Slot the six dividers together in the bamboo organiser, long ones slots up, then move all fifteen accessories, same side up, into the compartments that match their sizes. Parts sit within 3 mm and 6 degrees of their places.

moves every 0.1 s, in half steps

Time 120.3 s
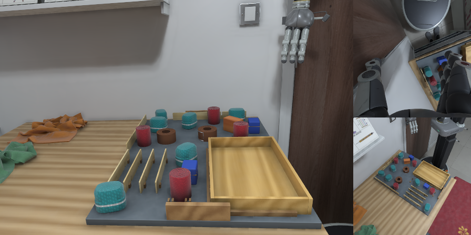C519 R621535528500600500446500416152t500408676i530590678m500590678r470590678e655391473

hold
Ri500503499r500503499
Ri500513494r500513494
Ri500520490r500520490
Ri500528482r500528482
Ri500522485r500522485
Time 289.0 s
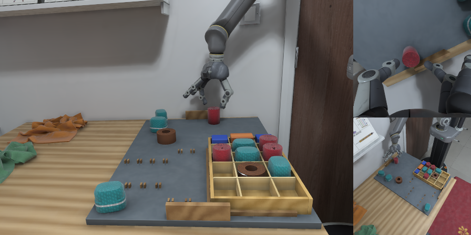C519 R535579529493600504419492558063t500456676i530625657m500542678r470625657e605440500

R501516497502498499500
R499524498
R497526499
R500520500
R500512500t500505500m500496501
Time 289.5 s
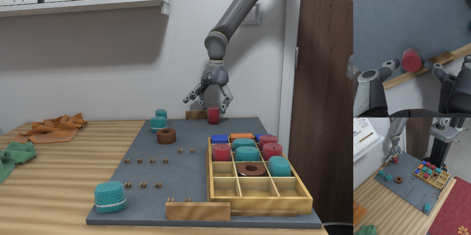C519 R535585528494600505418492557063t500456676i530625657m500542678r470625657e602443500

R502506499t500512500m500489501
R500502500t500512500m500488500
Rt500503499m500497499
Rt500505498i500496503m500492497r500496504
Rt500510497i500493506m500483495r500493506
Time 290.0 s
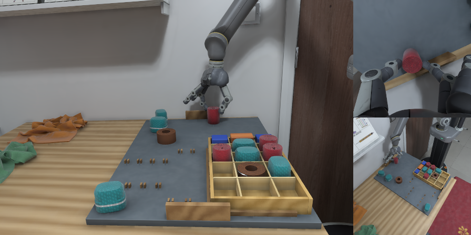C519 R535585528494600505418492557049t500463676i530622659m500535678r470623658e602444500

Rt500513496i500493506m500479494r500493506
Ri500492506m500481495r500492506
Rt500514497i500492506m500480495r500492506
Ri500492506r500492506
Ri500492505r500492505
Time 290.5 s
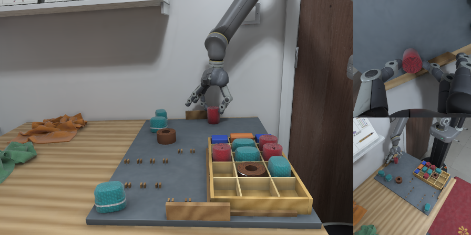C519 R535585528494600505418492557047t500464675i530611668m500534677r470611668e602444500

R500498500i500492505m500479495r500492505
R500484500i500492505r500492505
R502466499i500492505r500492505
R501442494
R500426486500502500500
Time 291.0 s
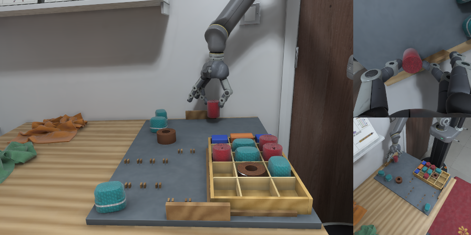C519 R535578528493600505418492557047t500464676i530600674m500534678r470601674e605439498

R497428461
R495440433500504500500
R494458407500508500500e511464449
R493476388499508498500e502472447
R493490384499510498500e492480442
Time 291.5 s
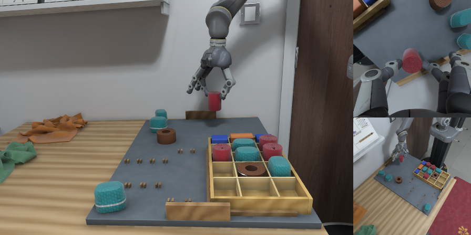C519 R533563504493600505422491562047t500464676i530599675m500534678r470600675e609428485

R491498382502512499500e489484442
R493502381502510499500e487488443
R495500380499510498500
R493500381497512499500
R493500381500512500500
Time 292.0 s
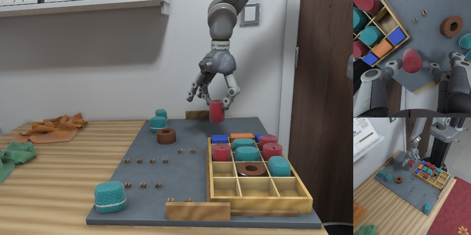C519 R531563471494600506430492571047t500464676i530599675m500534678r470600675e606425469

R494500382500510500500
R495500387500508500500
R495500404500506500500
R494500421498504501500
R497500446498504501500
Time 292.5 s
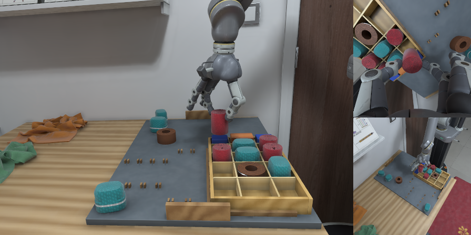C519 R529563444495600507435491576047t500464676i530599675m500534678r470600675e603425455

R500500471
R499500488
hold
R500500500
hold
R500502500
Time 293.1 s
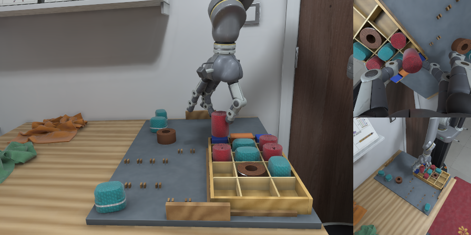C519 R529564441494600507436491576047t500464676i530599675m500534678r470600675e602426453

R501514502
R501530502
R498550501
R500564500
R500566500500500500500e461536500
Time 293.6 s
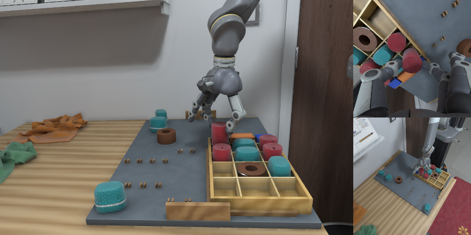C519 R529574441495600507436491576047t500464676i530599675m500534678r470600675e596431452

R500556500
R501536502500500500500
R502520499t500510498m500484496
R500508500t500504499m500495499
R500504500t500499500m500501500
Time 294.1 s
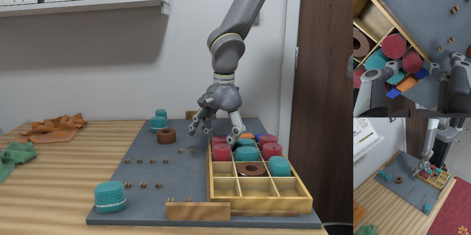C519 R529584441495600507436492576048t500464676i530599675m500534678r470600675e590436452

Rt500498500m500502500
Rt500497500m500503500
Rt500496500m500503500
Rt500496500m500503500
Ri500508495r500508495
Ri500514491r500514491
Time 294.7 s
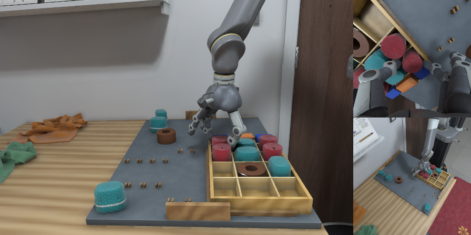C519 R529584441495600507436492576057t500459676i530600674m500539678r470601674e590436452

Ri500519487r500519487
Ri500515489r500515489
Ri500512491r500512491
Ri500508494r500507494
R501498502
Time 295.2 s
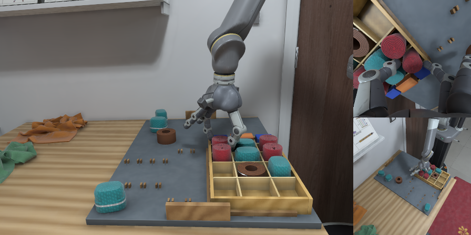C519 R529584441495600507436492576058t500458676i530624658m500540678r470623658e590436452

R499484503r500501499
R497468507t500498500i500501499m500502500
R487456524503494501500r500503497
R475452544506488501500i500502498r500504496
R460464572509482499500
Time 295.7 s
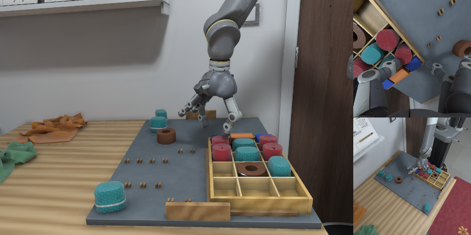C519 R525574449494599510431489571061t500457676i530623659m500541678r470621660e594432454

R448482594513474498500
R441494604516468499500i500503497
R439498605518464498500
R441500604520462498500
R442502603522462497500
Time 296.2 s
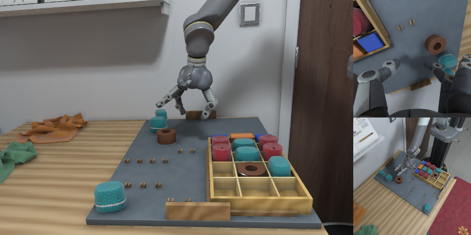C519 R511573475492597522413483546061t500457676i530623659m500541678r470621660e589439463

R441500601523460494500
R441500604523460494500
R442502603524462493500
R442502603523462491500e473546528
R439500602523464491500e474550533
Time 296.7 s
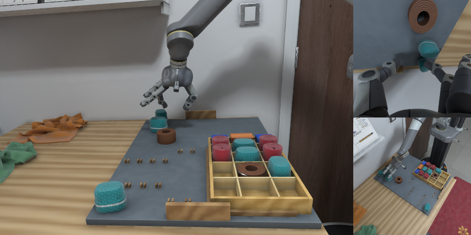C519 R493573508488591539401486503061t500457676i530623659m500541678r470621660e581450470

R441500604523466491500e472556529
R441504601520470491500e472562527
R443510597518474490500
R452524579513480494500
R465536555511486498500
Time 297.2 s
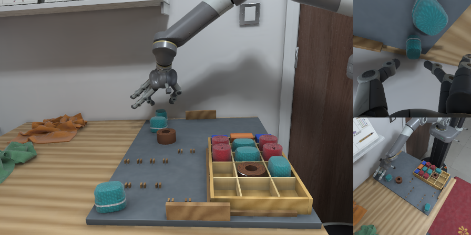C519 R479576534486586549403498477061t500457676i530623659m500541678r470621660e574469479

R482534530
R491526508
R496514501501498502500
R499506498
hold
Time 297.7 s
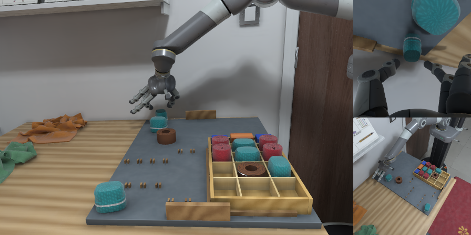C519 R477581537485585551403498475061t500457676i530623659m500541678r470621660e572476480

hold
R501508494
R502516492501500502500
R501524494
R501524497
